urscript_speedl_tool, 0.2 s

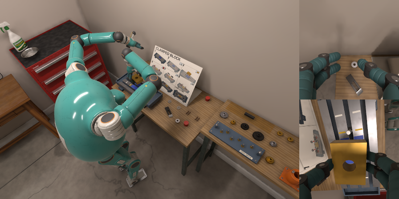R -197 910 940, 8 99 6, -79 10 -61, 50, tips 0 -33 145, 12 34 147, -12 34 147. L -171 841 1225, 52 72 46, 66 0 -75, 30, tips 0 24 145, 12 -23 146, -12 -23 146. Base. Camera 1066, -9 78 62, 99 11 0

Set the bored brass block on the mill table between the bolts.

speedl(in_tool([-0.034, 0.034, 0.191, 0.03, -0.03, -0.38]), a=5) # right
rq_move(185) # right
set_thumb([0.000, 0.000, 0.000]) # right
set_index([0.000, 0.000, 0.000]) # right
set_middle([0.000, 0.000, 0.000]) # right
speedl(in_tool([0.000, 0.000, 0.000, 0.00, 0.00, 0.00]), a=5) # left
rq_move(194) # left
set_thumb([0.000, 0.000, 0.000]) # left
set_index([0.000, 0.000, 0.000]) # left
set_middle([0.000, 0.000, 0.000]) # left
set_base([0.000, 0.000, 0.00])
